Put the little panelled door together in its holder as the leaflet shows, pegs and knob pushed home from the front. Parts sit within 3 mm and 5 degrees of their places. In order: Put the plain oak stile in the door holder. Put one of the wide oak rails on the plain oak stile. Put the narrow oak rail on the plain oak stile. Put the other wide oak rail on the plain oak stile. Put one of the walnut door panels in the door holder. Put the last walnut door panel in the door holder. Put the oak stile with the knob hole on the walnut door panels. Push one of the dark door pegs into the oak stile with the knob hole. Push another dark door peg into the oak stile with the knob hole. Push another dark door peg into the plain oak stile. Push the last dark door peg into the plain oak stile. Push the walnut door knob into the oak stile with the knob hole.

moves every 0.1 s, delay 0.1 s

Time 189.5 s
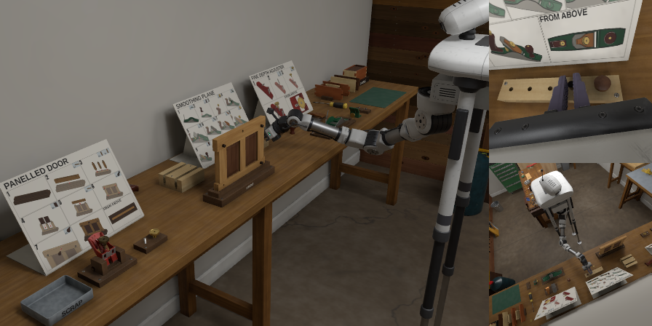C524 R509724810425557533540500592010e639711774

R501474498
R502470494501499500500
R503474486503497498500
R506481476506494496500
R509488464510489494500
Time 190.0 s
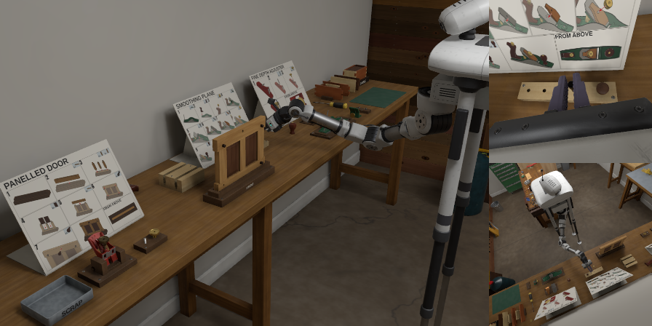C524 R511710804425558532535494593010e640708777

R513492453514483492500
R514494446517480490500
R514495446518478488500
R514496448519477487500
R514496451520476488500
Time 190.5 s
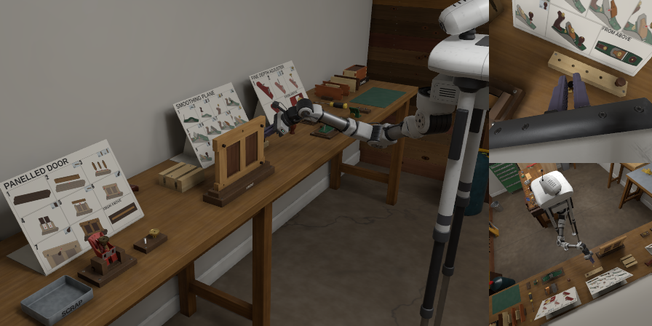C524 R519707777425562524497461592010e645705780

R513496453520476488500
R512496455520476488500
R511497456520476488500
R509497457520477487500
R507498458520477487500
